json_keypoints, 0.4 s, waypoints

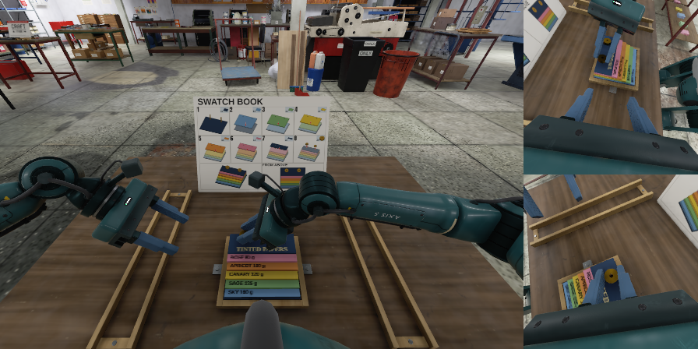R 393 39 74, 14 65 -75, 98 -19 1, 23. L 357 172 127, 1 -70 -71, -100 0 -1, 62. Base. Head 0 39. Camera 115 0 477, 77 0 -64, 0 -100 0
{"right": {"points": [376.0, -38.5, 163.6, 371.4, 43.2, 73.2, 414.0, 34.8, 73.8]}, "left": {"points": [355.4, 256.5, 211.9, 315.7, 171.7, 126.4, 397.4, 172.0, 127.2]}, "base": [0.0, 0.0, 0.000], "head": [0.001, 0.689]}

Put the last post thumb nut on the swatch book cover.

{"right": {"points": [375.8, -38.6, 160.9, 376.9, 41.9, 70.5, 407.9, 35.7, 71.0]}, "left": {"points": [355.1, 256.3, 211.7, 315.4, 171.5, 126.2, 397.1, 171.8, 127.0]}, "base": [-0.1, 0.0, 0.000]}
